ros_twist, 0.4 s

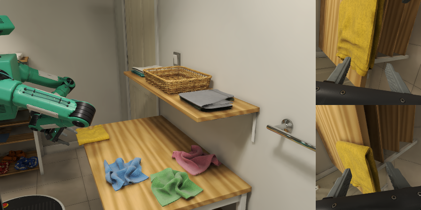R 376 -69 42, 77 13 -63, -63 -1 -78, 70. L 375 65 43, 76 -14 -63, -64 -1 -77, 70. Base. Camera 329 -1589 679, 34 89 -30, 93 -36 -2

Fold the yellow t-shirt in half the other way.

right_twist: {linear: {x: -0.021, y: 0.000, z: -0.058}, angular: {x: 0.00, y: -0.35, z: 0.02}}
right_gripper: {position: 0.070}
left_twist: {linear: {x: -0.019, y: 0.000, z: -0.056}, angular: {x: -0.01, y: -0.36, z: 0.00}}
left_gripper: {position: 0.070}
cmd_vel: {linear: {x: 0.000, y: 0.000}, angular: {z: 0.000}}
